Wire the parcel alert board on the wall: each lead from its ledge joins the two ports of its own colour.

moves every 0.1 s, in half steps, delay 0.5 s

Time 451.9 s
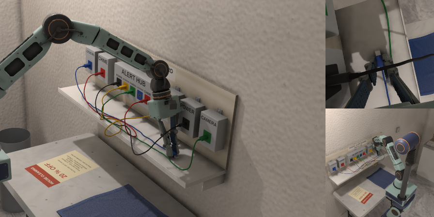C524 R521705618525594476423504436015e424604618

R447428520500476500500
R444432523500468500500
R445444527499464502500
R451460532499462502500
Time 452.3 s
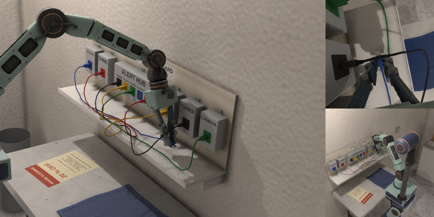C524 R517694622527594477426505433015e418597617

R454468537499462502500
R458472538499462502500
R463476539498462501500
R463480541500462500500
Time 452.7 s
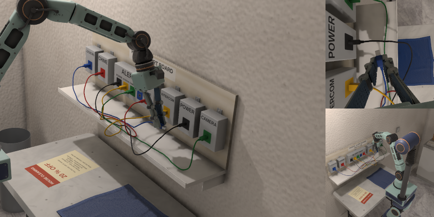C524 R505679626531593483442505419015e404586612

R463480541501464502500
R464480543501462502500
R463482541500462500500
R463482541500464500500
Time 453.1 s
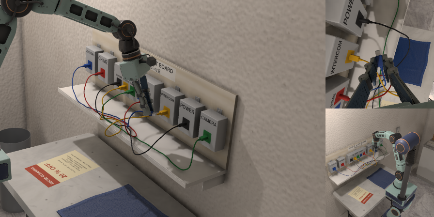C524 R496673634535594492468503405015e394581607

R463480541498464501500
R464482543499462502500
R466486544501462502500
R469490548501462502500
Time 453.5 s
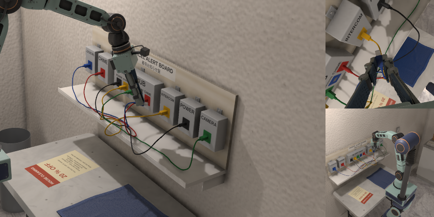C524 R488669644535594502496503400015e387578604

R472496549500462500500
R479506553500462500500
R485518558500462500500
R496534555500468500500
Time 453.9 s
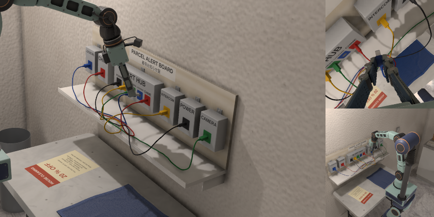C524 R480665653533594511524503403015e383577602

R505546548500476500500
R514556536500486500500
R519558524
R524540518
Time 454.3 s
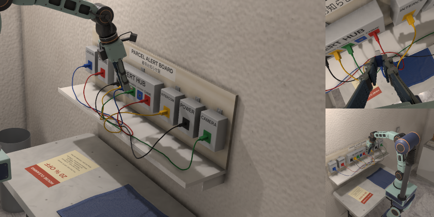C524 R475666664529594519551502414015e384577603

R526518518e531514508
R516504512
hold
R500498500502500499500
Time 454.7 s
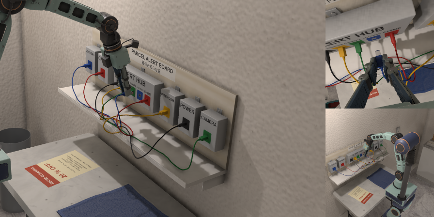C524 R477678672526594522561502421015e392580608

hold
hold
R503498503499498498500
R506498509
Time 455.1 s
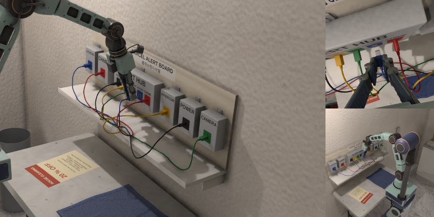C524 R480680675526594522561502420015e396583609

R509500510
R511500510
R510500508
R512500507
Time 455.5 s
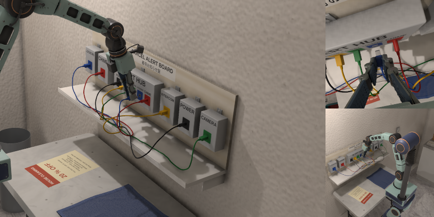C524 R480680675526594522561502421015e396582609

R512500507
R512500507
R510500506
hold
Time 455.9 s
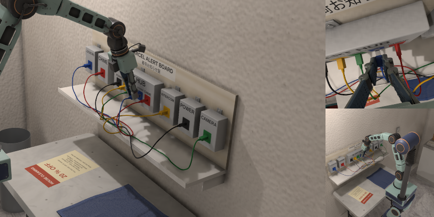C524 R482680677527594522561502421015e398584610

hold
R510500506501500498500
R513500509
R517500510
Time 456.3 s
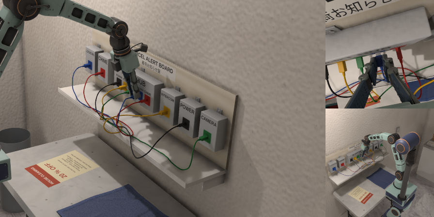C524 R484680678526594522561502421015e400585611

R520500513503500495500
R523500515
R520500513
hold
hold
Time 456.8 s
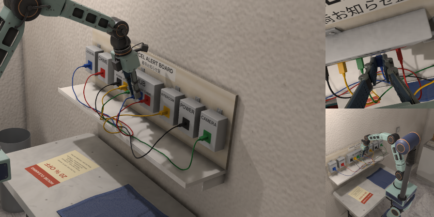C524 R484680679526594522561502421015e401585612

R515500508
R507500502503500495500
R502500501
R501500498501500498500
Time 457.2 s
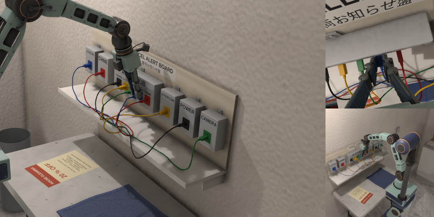C524 R485680679526594522561501421015e402586613

hold
hold
R499500498500500500510
R499500498500500500507
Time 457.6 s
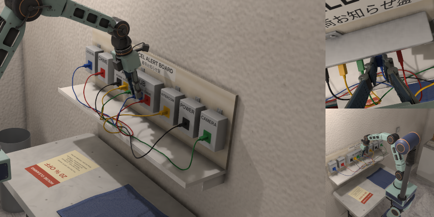C524 R485680679527594522561501421015e400585612

hold
hold
R496488499
R490466492
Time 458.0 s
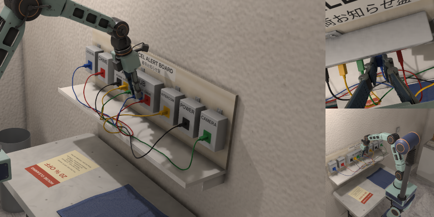C524 R485680679527594522561501421015e400585612

R487462491
R492480494e479494508
Re483498521
Re485500523
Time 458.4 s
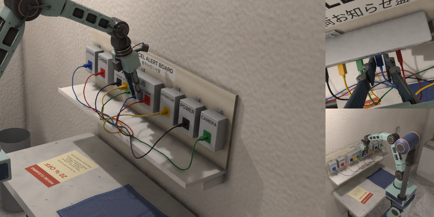C524 R485679679527594522561501421022e400585612

Re487500520
Re487500520
R493494496500500500540
R472476481500500500540e465486487
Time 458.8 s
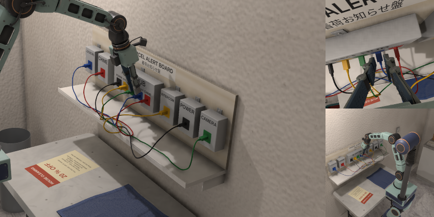C524 R483674677527594523561501421022e395583612

R450462462500500500540
R431466450500500500540
R422480442500500500529
R417488437
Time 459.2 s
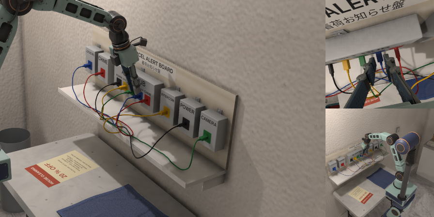C524 R483674677527594522561501421022e392583616

R417490437
R420490443
R430490448
R448494460
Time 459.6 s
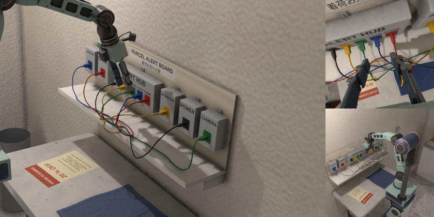C524 R469667667528593523561501421069e379577604

R467496476
R485498490
hold
hold
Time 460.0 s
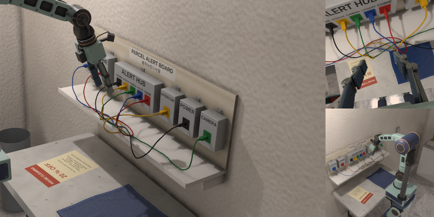C524 R454665655528593523561502421070e367574592

hold
R500500500
R500500500498500501460
R516500490500500500460
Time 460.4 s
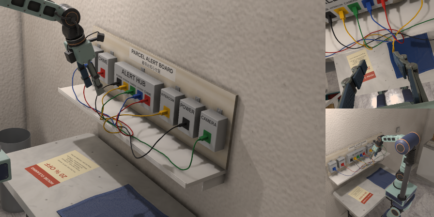C524 R448664651527593523561502421070e360575585

R539500477500500500460
R566502461500500500466
R584504450
R593502446
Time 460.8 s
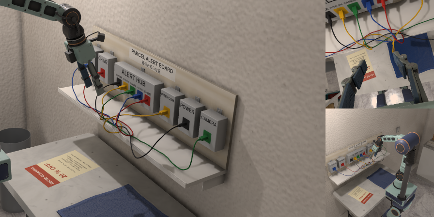C524 R448664651527594522561501421067e360575585

R596502443501500498500
R598502442
R596502443
R596502443
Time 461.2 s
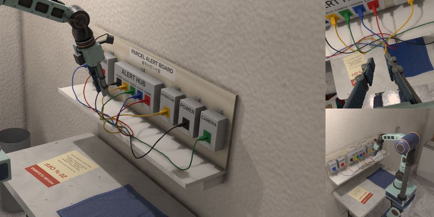C524 R461664643527594522561501421022e366574590

R596502443499502496500
R596502443
R596500443e582532521
R596500443501500498500e587538514
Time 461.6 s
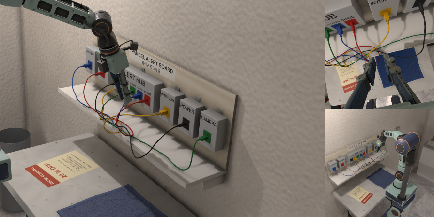C524 R482665631527594523562502421022e380576599

R595502445
R594502442
R596502443
R595504445499502496500
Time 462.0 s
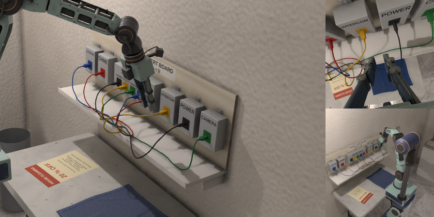C524 R504665619528594522561501421022e398582604

R592504448
R571510462501500496500
R547520481
R526516495
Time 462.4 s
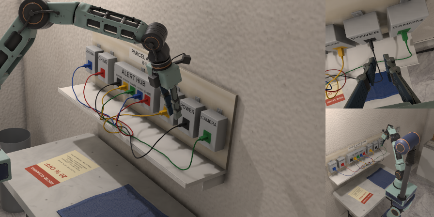C524 R525666607527593523561501421022e418594603

hold
hold
hold
R500500500
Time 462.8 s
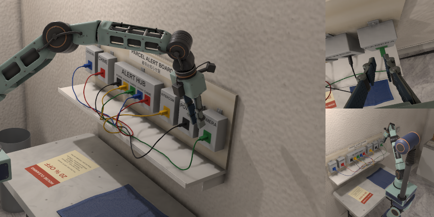C524 R540669599528593523561501421022e433607597

hold
R500506500
R503520503
R508534506498502501500
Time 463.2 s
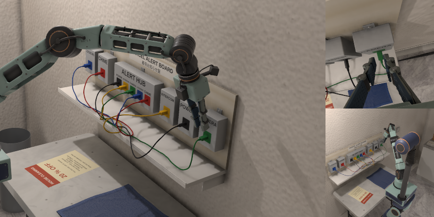C524 R541669599529593523561500421022e434608596

R510536508
R510532508
R508528506
R507522504
R505512503
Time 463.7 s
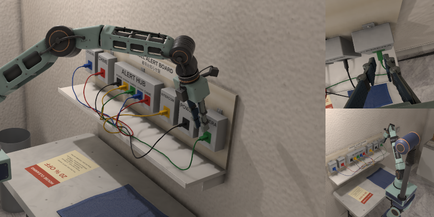C524 R542672599529593523561500421022e434609597

hold
hold
R500500500500500500478
hold
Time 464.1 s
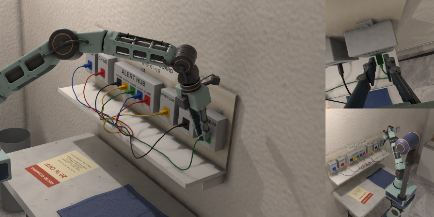C524 R544679601529593522560500420022e436611598

hold
R499500498
hold
hold
hold
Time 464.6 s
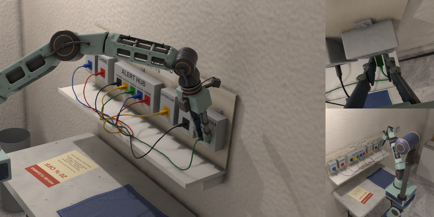C524 R544680601530593522560500420018e436612598

hold
R505500503501500498500
R512500505503502497500
R517500508
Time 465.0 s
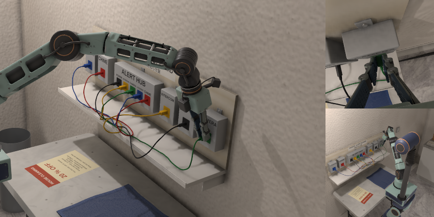C524 R544680601529593522560500420015e436612598

R522500511
R522500513503500495500
R520500511
R514500507
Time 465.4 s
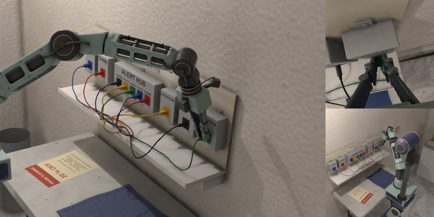C524 R544680601530593523560500420015e436612598

R507500502501500496500
R504500499
R501500498
hold
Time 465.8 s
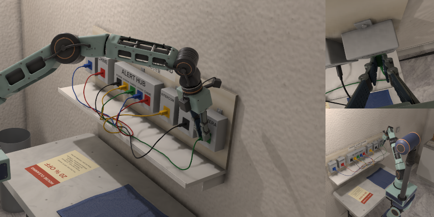C524 R544680601529593522560501420015e437614597

R501498498
hold
hold
R504498501
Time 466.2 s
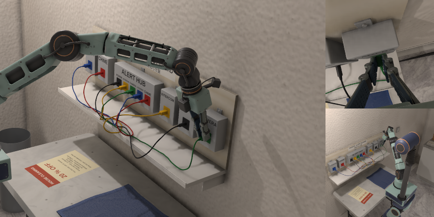C524 R544680601530593523560500420015e436611598

R509500504
R514500507501500498500
R517500510
R522500513
R525500514503500495500
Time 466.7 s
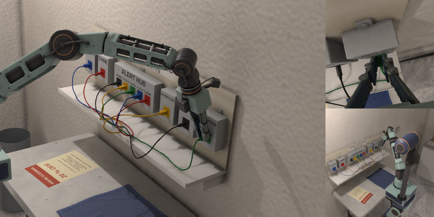C524 R544680601530593523560500420015e436611598

R527500516
R525500514
R517500508
R509500504502502493500
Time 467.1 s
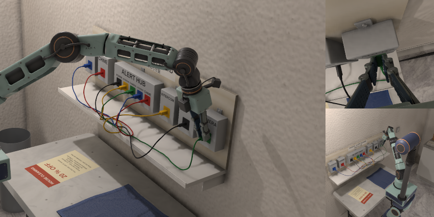C524 R544680601529593522560501420015e438614597

R504500501
R501500498501500498500
hold
hold
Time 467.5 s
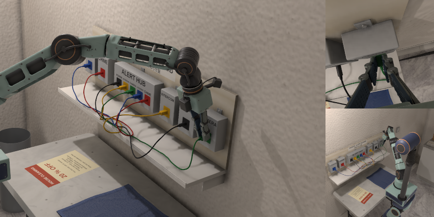C524 R544680601528593522560501420015e438614597

R507500502
R512500505501500498500
R517500508
R522500511503500495500
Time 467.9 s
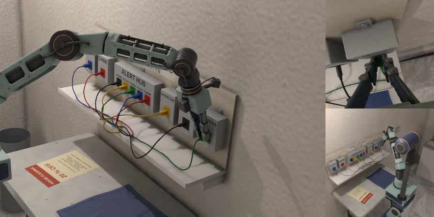C524 R544680601530593523560500420015e436611598

R525500516
R530500519
hold
hold
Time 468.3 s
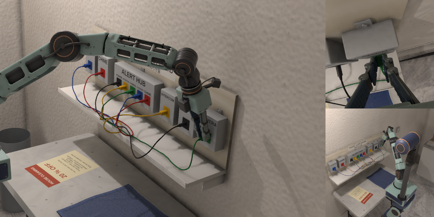C524 R544680601529593523560501420015e437613597

R520500511
R509500504502500493500
R504500501
R501500498
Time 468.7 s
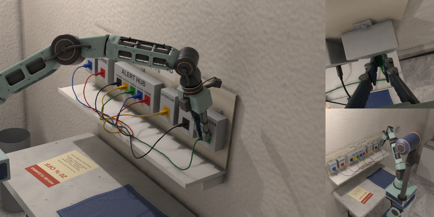C524 R544680601528594522560501420015e438615597

R501500498
Re500502506
R501498498500500500500
hold
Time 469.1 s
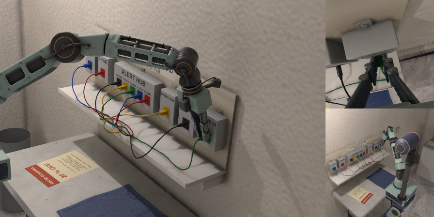C524 R544680601529593522560501420015e436612597

hold
R504502501
R510504506
R514504507501500498500
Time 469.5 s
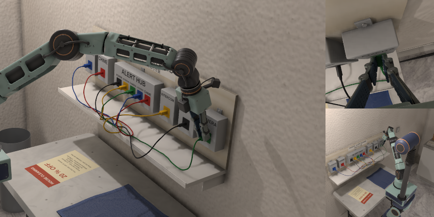C524 R544680601530593523560500420015e436612598

R517504510
R522504513
R525504514
R525506514
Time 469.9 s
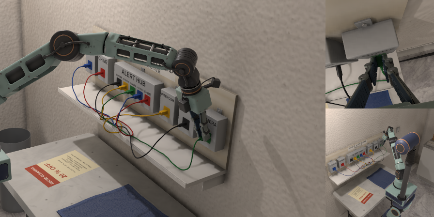C524 R544680601530593523560500420015e437613598

hold
R519506509
R512506507
R509506504
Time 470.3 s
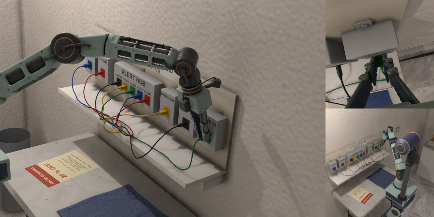C524 R544680601528593522560501420015e438615598

R507504502501500498500
R507504502
hold
hold
